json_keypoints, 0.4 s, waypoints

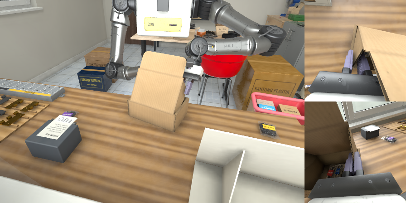R 450 -45 123, 93 -35 -9, -35 -94 -1, 2. L 518 136 134, 50 -19 -85, -34 -94 0, 15. Base. Camera 1151 102 480, -83 -12 -54, -15 99 1
{"right": {"points": [338.6, -2.6, 133.1, 454.4, -34.2, 122.7, 446.6, -55.1, 122.6]}, "left": {"points": [458.2, 158.0, 235.9, 512.1, 119.2, 134.5, 524.2, 152.3, 134.3]}, "base": [0.0, 0.0, 0.000]}

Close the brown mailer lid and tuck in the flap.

{"right": {"points": [338.9, -2.6, 133.1, 454.4, -35.0, 122.8, 447.4, -53.8, 122.6]}, "left": {"points": [454.5, 159.5, 244.1, 498.0, 93.5, 142.5, 529.7, 181.2, 142.0]}, "base": [-0.4, 0.0, 0.000]}
